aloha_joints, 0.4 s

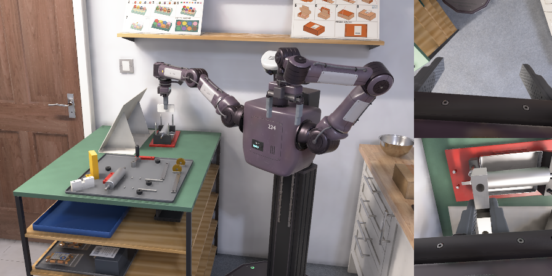R joints 7 120 -89 34 -62 82 76, -5 -818 184, 0 0 -100, 74 67 0, 17. L joints 8 147 28 111 83 115 -62, 259 164 384, 0 0 -100, 0 100 0, 110. Torso joints 632. Base. Camera 1413 961 779, -66 -67 -33, -72 70 2
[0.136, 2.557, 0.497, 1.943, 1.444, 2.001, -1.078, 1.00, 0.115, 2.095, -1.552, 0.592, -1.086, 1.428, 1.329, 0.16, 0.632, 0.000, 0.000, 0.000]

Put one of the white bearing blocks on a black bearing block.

[0.135, 2.556, 0.496, 1.943, 1.445, 2.002, -1.078, 1.00, 0.165, 2.037, -1.602, 0.538, -1.053, 1.412, 1.345, 0.00, 0.632, 0.000, 0.000, 0.000]
